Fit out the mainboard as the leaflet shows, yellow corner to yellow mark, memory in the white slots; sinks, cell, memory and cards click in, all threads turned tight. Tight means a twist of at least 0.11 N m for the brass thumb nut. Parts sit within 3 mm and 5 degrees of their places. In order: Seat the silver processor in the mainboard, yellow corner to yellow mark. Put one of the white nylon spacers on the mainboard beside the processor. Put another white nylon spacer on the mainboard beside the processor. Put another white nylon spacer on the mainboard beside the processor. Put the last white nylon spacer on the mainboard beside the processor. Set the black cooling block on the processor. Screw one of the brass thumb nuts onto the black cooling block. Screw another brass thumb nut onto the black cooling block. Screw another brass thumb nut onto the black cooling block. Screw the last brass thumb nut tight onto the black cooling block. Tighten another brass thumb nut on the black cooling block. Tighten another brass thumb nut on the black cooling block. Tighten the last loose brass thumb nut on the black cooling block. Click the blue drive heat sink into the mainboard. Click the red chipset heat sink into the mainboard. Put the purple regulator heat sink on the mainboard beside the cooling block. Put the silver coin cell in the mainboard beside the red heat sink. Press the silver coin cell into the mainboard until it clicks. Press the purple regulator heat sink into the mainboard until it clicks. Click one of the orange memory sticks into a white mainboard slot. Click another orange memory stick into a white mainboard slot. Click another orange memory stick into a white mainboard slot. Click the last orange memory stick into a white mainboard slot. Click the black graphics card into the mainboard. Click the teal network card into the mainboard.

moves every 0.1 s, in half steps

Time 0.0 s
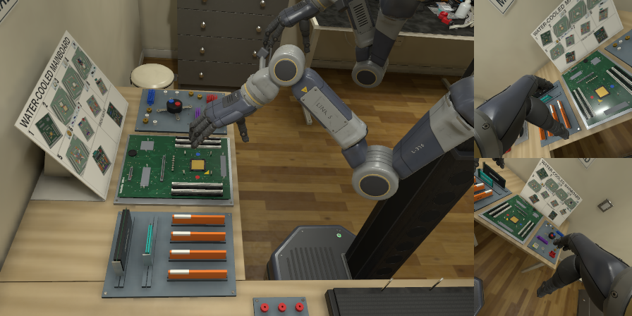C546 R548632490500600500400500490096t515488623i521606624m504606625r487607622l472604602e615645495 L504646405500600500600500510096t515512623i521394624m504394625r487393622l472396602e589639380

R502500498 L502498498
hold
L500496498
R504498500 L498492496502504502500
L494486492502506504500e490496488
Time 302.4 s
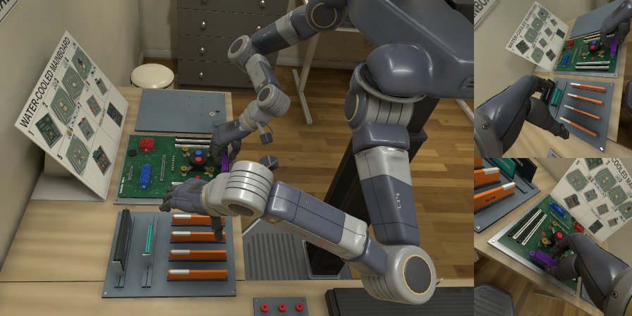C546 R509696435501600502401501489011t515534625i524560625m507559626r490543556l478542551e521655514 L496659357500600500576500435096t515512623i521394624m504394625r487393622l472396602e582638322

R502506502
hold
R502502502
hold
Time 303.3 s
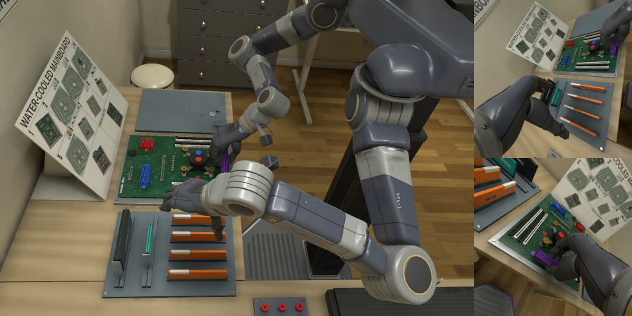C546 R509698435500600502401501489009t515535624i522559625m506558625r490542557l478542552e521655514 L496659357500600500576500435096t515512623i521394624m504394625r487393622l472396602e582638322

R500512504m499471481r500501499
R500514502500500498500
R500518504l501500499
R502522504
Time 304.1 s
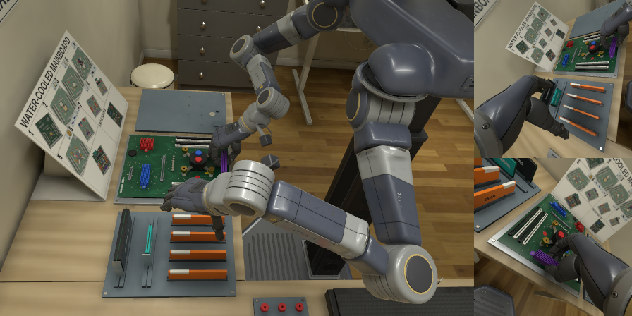C546 R509698435500600500401500489009t516534624i524559624m506558624r490543556l478542551e522655515 L496659357500600500576500435096t515512623i521394624m504394625r487393622l472396602e582638322

R504534502
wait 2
R504536504
R504538504
R506540504
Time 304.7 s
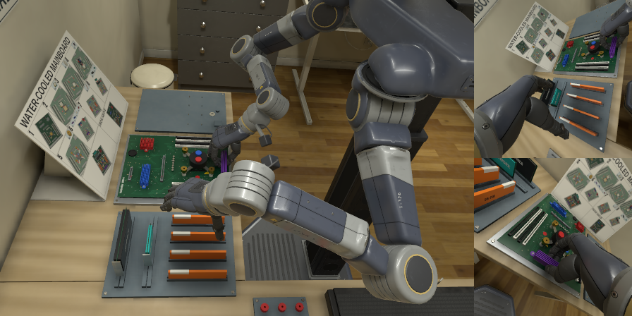C546 R509699435500600500401500489009t516533624i524558624m506557623r490543556l478542551e522655515 L496659357500600500576500435096t515512623i521394624m504394625r487393622l472396602e582638322

R506542504t508554462i495476488m498475486
hold
hold
R506536504
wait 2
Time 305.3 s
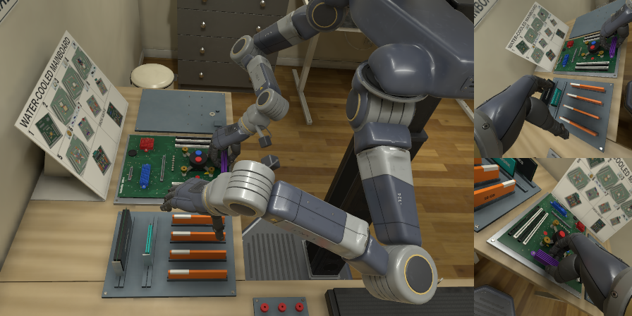C546 R509699435500600500401500489009t516533624i524558624m506557623r490543556l478542551e522656515 L496659357500600500576500435096t515512623i521394624m504394625r487393622l472396602e582638322

R506540504
R506542504
R506542504
R506542504
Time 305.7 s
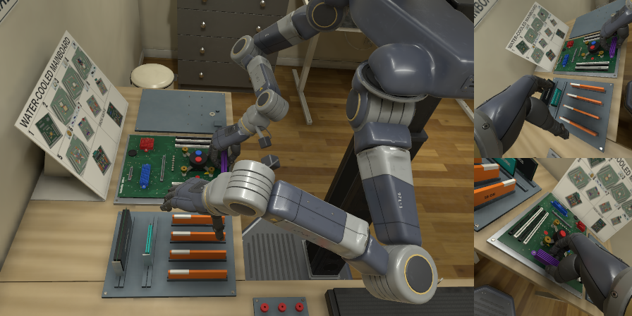C546 R509700435500600500401500489009t516533624i524558624m506557623r490543556l478542551e522656516 L496658357500600500576500435096t515512623i521394624m504394625r487393622l472396602e582638322

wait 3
R506544504
R506546504
R506548504
R506550504
R498502500500500500500
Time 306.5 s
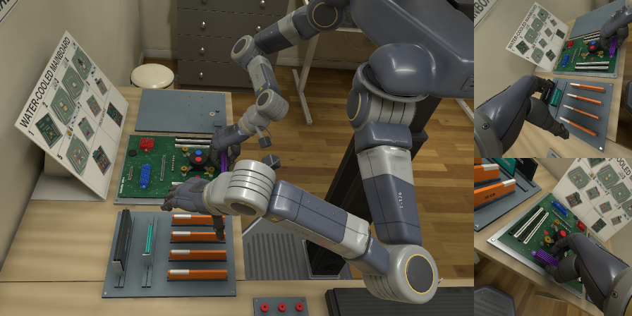C546 R509700435500600500401500489009t516534624i524558624m506557623r490543556l478542551e523656516 L496658357500600500576500435096t515512623i521394624m504394625r487393622l472396602e582638322

hold
hold
R500502502
hold
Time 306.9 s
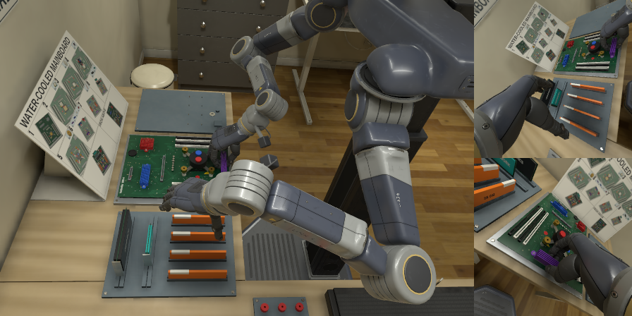C546 R509700435500600500401500489009t516533624i524557624m506557624r490543556l478542551e523656516 L496658357500600500576500435096t515512623i521394624m504394625r487393622l472396602e582638322

hold
R502502502502500498500
R504502502504500498500
R506500502504500498500
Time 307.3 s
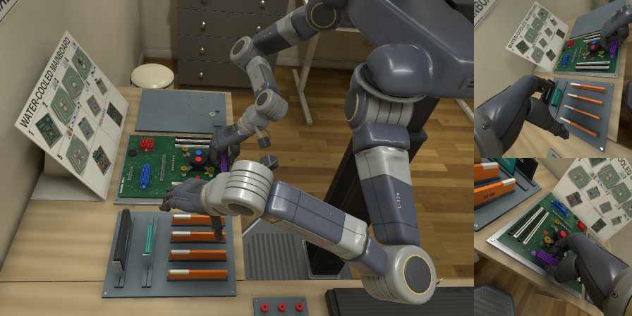C546 R509700435501600501401501489009t516533624i524558624m506557624r490543556l478542551e523656515 L496659357500600500576500435096t515512623i521394624m504394625r487393622l472396602e582638322

hold
R504500502
R504498502
hold
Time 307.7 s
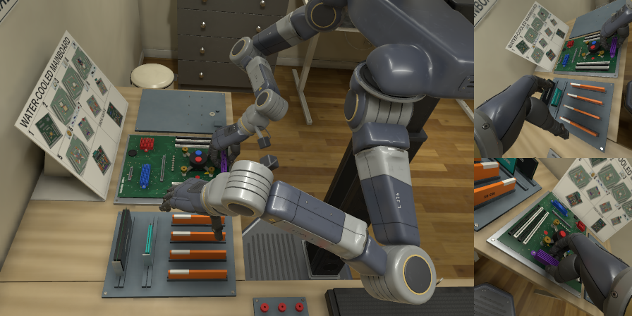C546 R509700435501600502401501489009t516534624i524558624m506557624r490543556l478542551e523656515 L496659357500600500576500435096t515512623i521394624m504394625r487393622l472396602e582638322

R504498502t509554463m498474484
hold
hold
R504504502
R504510502
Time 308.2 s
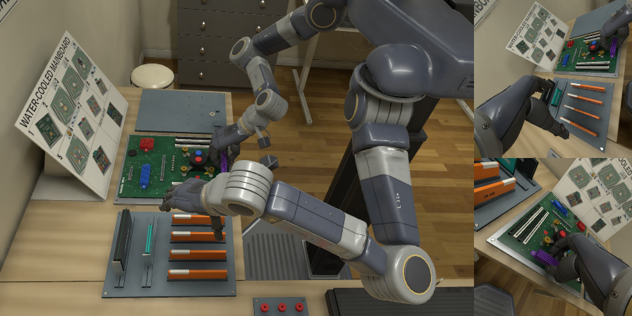C546 R509700435501600502401501489009t516533624i524558624m506557624r490543556l478542551e523656515 L496659357500600500576500435096t515512623i521394624m504394625r487393622l472396602e582638322

R504514502
R504516502
R504522502
R504526502
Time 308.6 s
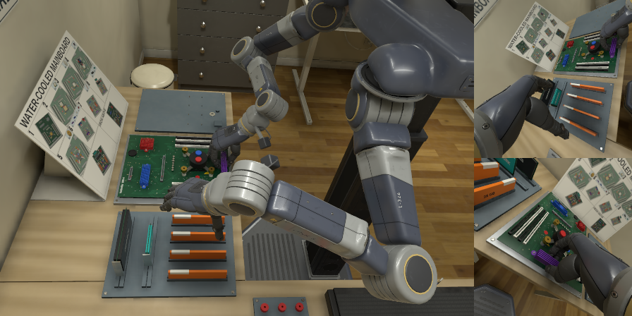C546 R509700435500600501401500489009t516533624i524558624m506557624r490543556l478542551e523656515 L496658357500600500576500435096t515512623i521394624m504394625r487393622l472396602e582638322

R504530502
R504536502
R504540502
R504544502
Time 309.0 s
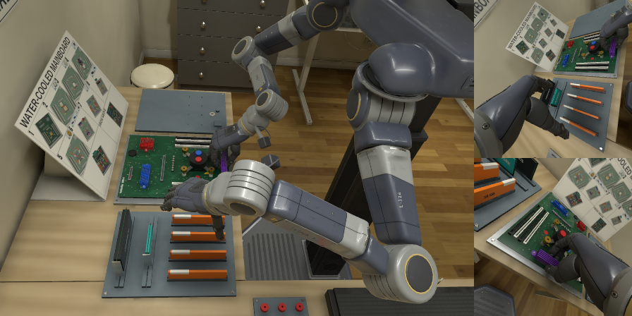C546 R509700435500600500401500489009t516533624i524558624m506557624r490543556l478542551e523656515 L496658357500600500576500435096t515512623i521394624m504394625r487393622l472396602e582638322

hold
hold
hold
R504534502
R504522502e496498498
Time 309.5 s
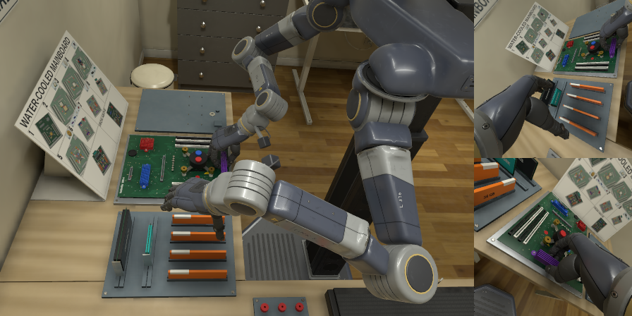C546 R509700435501600500401501489009t516533624i524557624m506557624r490543556l478542551e523657515 L496659357500600500576500435096t515512623i521394624m504394625r487393622l472396602e582638322

R504512502
R504502502
R504498502
R504496502
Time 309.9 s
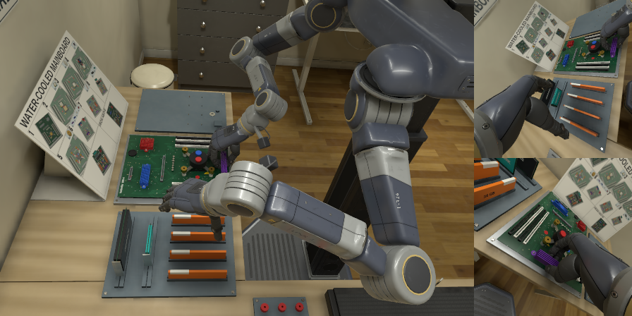C546 R509700435501600501401502489009t516533624i524557624m506557624r490543556l478542551e522656515 L496659357500600500576500435096t515512623i521394624m504394625r487393622l472396602e582638322

hold
hold
hold
Rt503532486i497487495m499486493
Rt500499500i500499500m500499500
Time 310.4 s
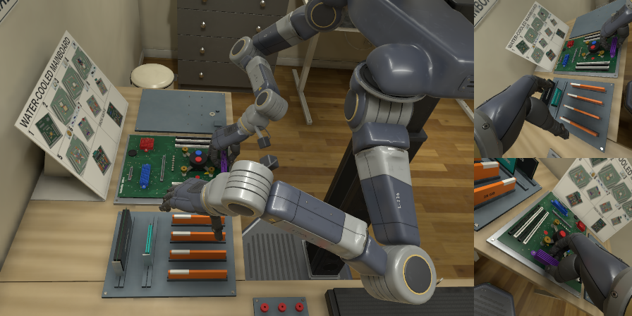C546 R509700435501600502401501489010t516533624i524558624m507557624r490543556l478542551e522656515 L496659357500600500576500435096t515512623i521394624m504394625r487393622l472396602e582638322

Rt500498500i500501500m500501500
Rt500498500i500502500m500502500
Rt500498499i500503499m500503499
Rt500492500i500508500m500507500r500499502l500499501
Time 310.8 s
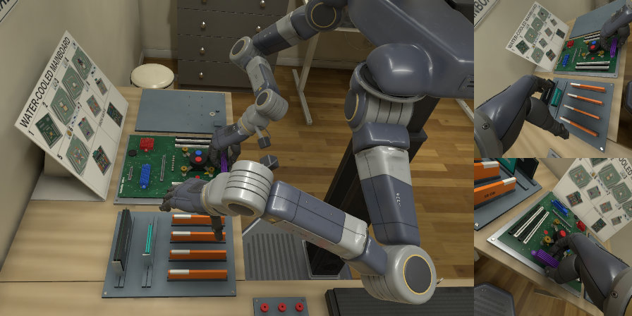C546 R509700435501600502401502489017t516530624i525562624m507561624r490543556l478542551e522656515 L496659357500600500576500435096t515512623i521394624m504394625r487393622l472396602e582638322

Rt499494500i500510500m499509500r500500504l501497503
Rt499497500i499507501m499507501r500499504l500498505
Ri499500501m500506501r500499503
Rm500505501r500497504l500500502
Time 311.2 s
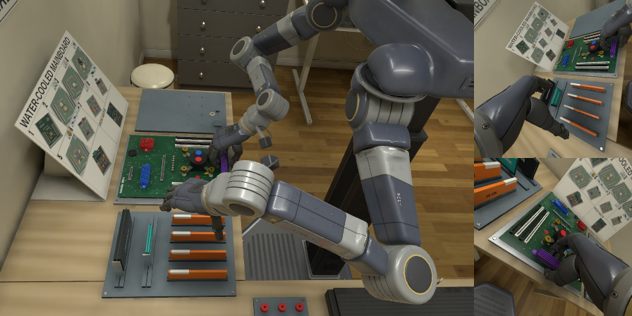C546 R510700435501600502401502489028t515525624i524569625m506566625r490542561l478539556e523656515 L496659357500600500576500435096t515512623i521394624m504394625r487393622l472396602e582638322

R498492502t500501500m500505501r500498504l501500502
R498476502r500499504
R498462502m500504501l500500502
R500458502m500499500l500500502
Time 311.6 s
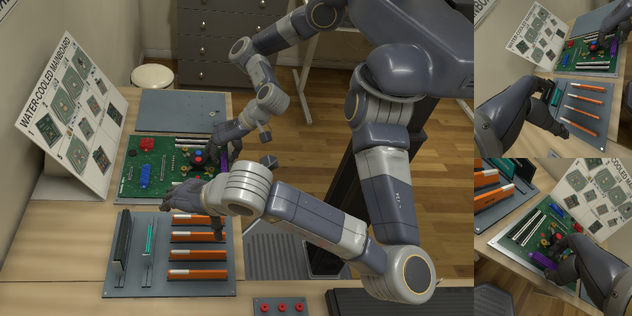C546 R509694435501600502401502489029t515526624i524568625m506571626r490540565l479539558e522656514 L496659357500600500576500435096t515512623i521394624m504394625r487393622l472396602e582638322

R502468502m500497500
R502486502l500500501
hold
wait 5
Rt500499501i500502501m500499499
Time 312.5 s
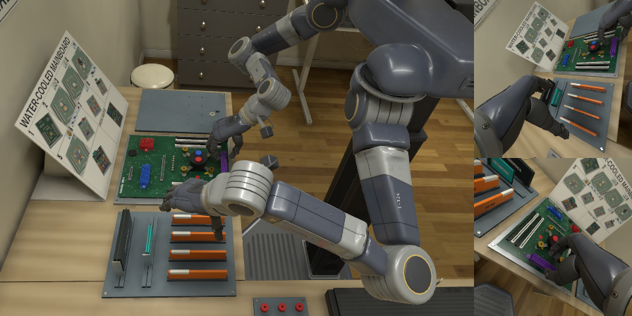C546 R509691435501600502401502489027t515526624i524568626m506568625r490540566l478539559e521656513 L496659357500600500576500435096t515512623i521394624m504394625r487393622l472396602e582638322

Rt499491502i499512502m500491494
Rt499478502i496525502m499481478
Rt500469499i496531498m500477460
Rt501472497i494524496m501487460
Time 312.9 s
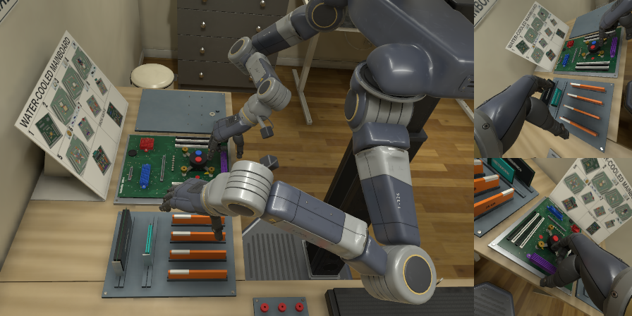C546 R510691435502600502401502489054t515499626i520592628m505544592r490540566l478539559e521656513 L496659357500600500576500435096t515512623i521394624m504394625r487393622l472396602e582638322

R500500502i498515496m501498477
Rt500493498i497515495m500500490
Ri497516494
Ri497518494m500499497
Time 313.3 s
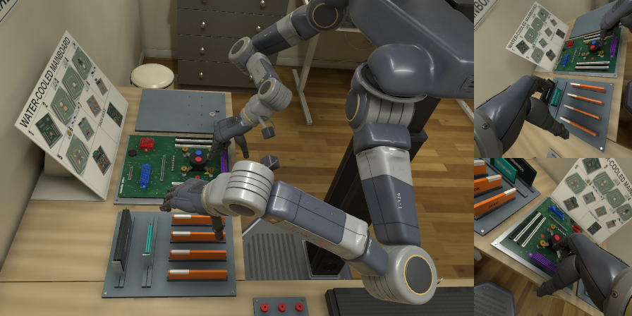C546 R510691435502600502401502488066t515488623i518595627m506543575r490540566l478539559e521656513 L496659357500600500576500435096t515512623i521394624m504394625r487393622l472396602e582638322

R492498504i496519493
Ri495521492
Ri494522491
R488498510t500510502i496506497
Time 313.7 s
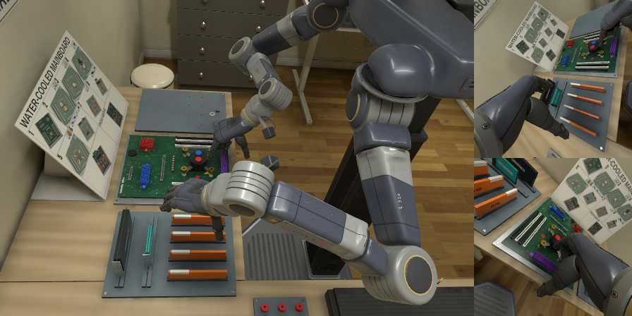C546 R511691434503600501401503487067t515488623i516597626m506543574r490540566l478539559e521656513 L496659357500600500576500435096t515512623i521394624m504394625r487393622l472396602e582638322

R485498530500506504500t500516501i498493496e501490524
R482500555500512504500t500515497i499492494e507486546
R482502579500516502500t500511492i500489486e520482567
R485500592500516500500t500511486i501487485e531474585
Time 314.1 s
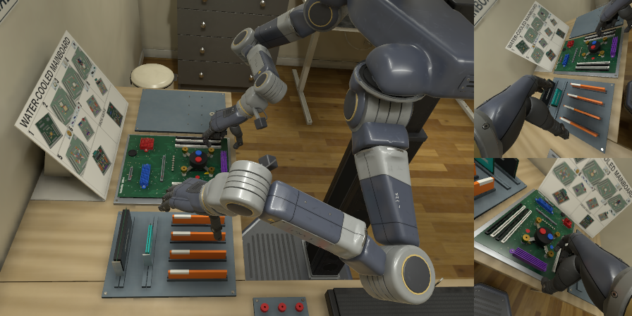C546 R506692448501600501400501496040t515508619i515582615m506543574r490540566l478539559e523653523 L495659357500600500576500435096t515512623i521394624m504394625r487393622l472396602e582638322

R487500598500518500500t501511486i502489489e537466591
R485500600500518502500t501512490i502490495e543460591
R483500601500518502500t500504497i500501500e551454587
R483500599500518500500t501509497i501493498m500500498r500501499l501500499e556450580
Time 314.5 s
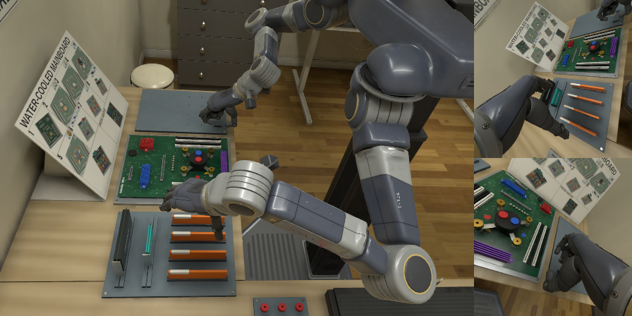C546 R503692469500600501400500510024t516519607i517574608m506543574r490540566l478539559e533644543 L496659357500600500576500435096t515512623i521394624m504394625r487393622l472396602e582638322

R483502599500518500500t500503499i500497500m500500501r500500501l501500501e560446576
R483502601500516500500m500500501r500500501
R485500598500516500500t500500501l500500501
R487502590500516500500t501500500i500498499
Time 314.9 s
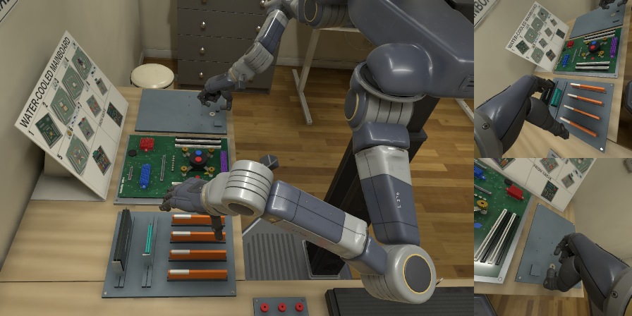C546 R499692491500600500403500522019t517523607i517570608m506543574r490540566l479539560e548632558 L496659357500600500576500435096t515512623i521394624m504394625r487393622l472396602e582638322

R490514566500512500500t501506498i502492497m500500498r500500498l500500498
R493526540500508502500t500501500i500500501m500501500r500500499l501500500e524486511
R496534516i500503501m500500501r499500500l500500501e508504500
R500536504i499504501m500500501r500500501l500500501
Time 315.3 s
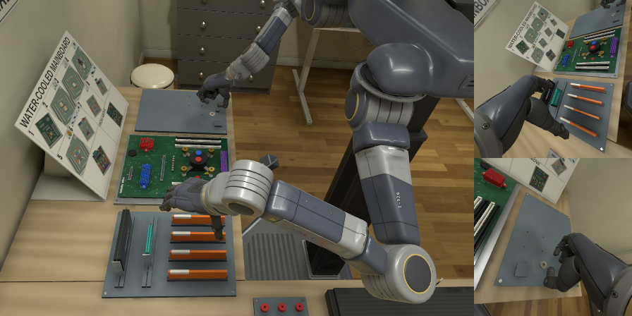C546 R497698498500600500404500527017t517525606i517569608m506544574r490540566l479539560e555628561 L496659357500600500576500435096t515512623i521394624m504394625r487393622l472396602e582638322

R502530500
R502522500
hold
R502502500
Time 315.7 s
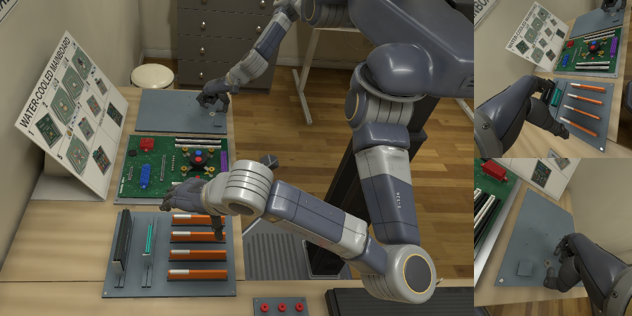C546 R497702498500600500404500527017t517524607i517569608m506544574r490540566l479539560e556631560 L496659357500600500576500435096t515512623i521394624m504394625r487393622l472396602e582638322

hold
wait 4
R502512500
R502524500500500498500
R502524500
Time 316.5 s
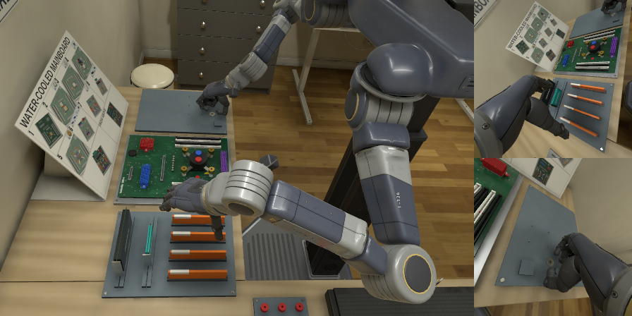C546 R497706498501600500404501527017t517524607i517569608m506544574r490540566l479539560e556632560 L496659357500600500576500435096t515512623i521394624m504394625r487393622l472396602e582638322

R502518500
R502510502
R502504502
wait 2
Rt501505500i501496501
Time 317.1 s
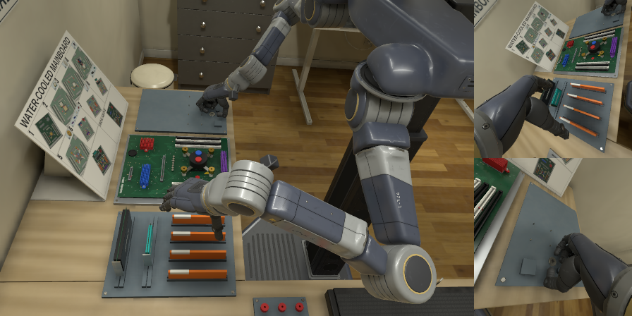C546 R497708498501600500404500527017t517524607i517569607m506544574r490540566l479539560e556633559 L496659357500600500576500435096t515512623i521394624m504394625r487393622l472396602e582638322

hold
Ri500496501
Rt500502500i500495501
hold
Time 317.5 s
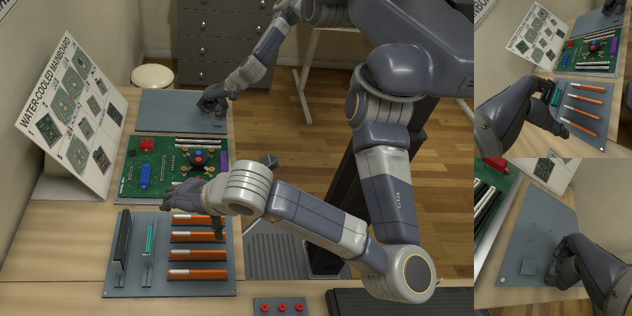C546 R497708498500600500404500527009t518529607i518564608m506543574r490540566l479539560e556633559 L496659357500600500576500435096t515512623i521394624m504394625r487393622l472396602e582638322

Rt500502500i500495500
Rt500503500i500495500
Rt500501500i500499500
Rt500501499i500498499m500500499r500500499l500500499
Rt501502498i501496498m500500497r500500497l500500497
